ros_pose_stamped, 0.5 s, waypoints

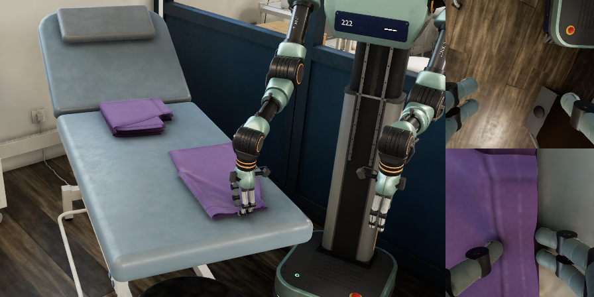R 524 -208 18, -5 -7 -100, 59 80 -9, 31, tips 0 -25 145, 12 23 146, -12 23 146. L 503 208 126, -14 -1 -99, -99 0 14, 80, tips 0 49 145, 12 -48 147, -12 -48 147. Base. Camera 1848 420 913, -80 -42 -43, -49 87 5
right_pose: {position: {x: 0.5242, y: -0.2076, z: 0.0181}, orientation: {x: -0.312, y: -0.949, z: 0.042, w: 0.012}}
right_gripper: {position: 0.0312}
right_thumb: {thumb_x: 0.0000, thumb_y: -0.0251, thumb_z: 0.1454}
right_index: {index_x: 0.0115, index_y: 0.0230, index_z: 0.1461}
right_middle: {middle_x: -0.0115, middle_y: 0.0233, middle_z: 0.1462}
left_pose: {position: {x: 0.5033, y: 0.2078, z: 0.1260}, orientation: {x: 0.705, y: -0.705, z: -0.049, w: 0.052}}
left_gripper: {position: 0.0799}
left_thumb: {thumb_x: 0.0000, thumb_y: 0.0489, thumb_z: 0.1454}
left_index: {index_x: 0.0115, index_y: -0.0480, index_z: 0.1467}
left_middle: {middle_x: -0.0115, middle_y: -0.0483, middle_z: 0.1469}
base: {forward: 0.0000, left: 0.0000, turn_left: 0.000}

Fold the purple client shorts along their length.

right_pose: {position: {x: 0.5198, y: -0.2120, z: 0.0155}, orientation: {x: -0.311, y: -0.948, z: 0.056, w: 0.019}}
right_gripper: {position: 0.0072}
right_thumb: {thumb_x: 0.0000, thumb_y: -0.0172, thumb_z: 0.1455}
right_index: {index_x: 0.0115, index_y: 0.0169, index_z: 0.1467}
right_middle: {middle_x: -0.0115, middle_y: 0.0163, middle_z: 0.1466}
left_pose: {position: {x: 0.5038, y: 0.2076, z: 0.1258}, orientation: {x: 0.705, y: -0.705, z: -0.049, w: 0.052}}
left_gripper: {position: 0.0803}
left_thumb: {thumb_x: 0.0000, thumb_y: 0.0491, thumb_z: 0.1454}
left_index: {index_x: 0.0115, index_y: -0.0476, index_z: 0.1468}
left_middle: {middle_x: -0.0115, middle_y: -0.0481, middle_z: 0.1470}
base: {forward: 0.0000, left: 0.0001, turn_left: 0.000}
